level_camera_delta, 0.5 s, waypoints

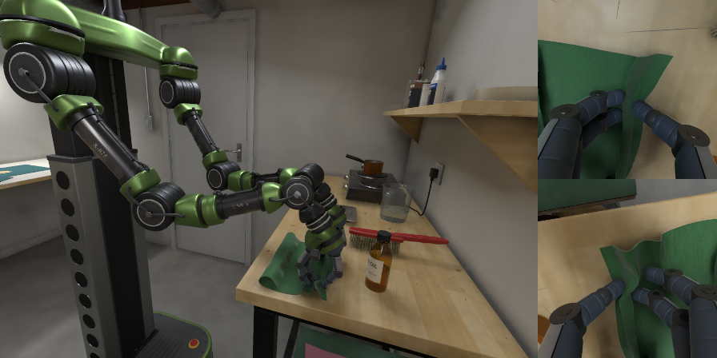R 142 401 527, 1 100 0, -93 1 37, 13, tips 0 -11 146, 12 27 146, -12 11 147. L 191 401 668, 1 100 0, 96 -1 -30, 7, tips 0 14 145, 12 -11 146, -12 -10 146. Base. Camera 1318, 1 26 97, 100 -4 0

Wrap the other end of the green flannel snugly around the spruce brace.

R494504502500500501487t500510499i500502501m500492500 L494503502501500501493t500491501i500509501m500507501 B500500500
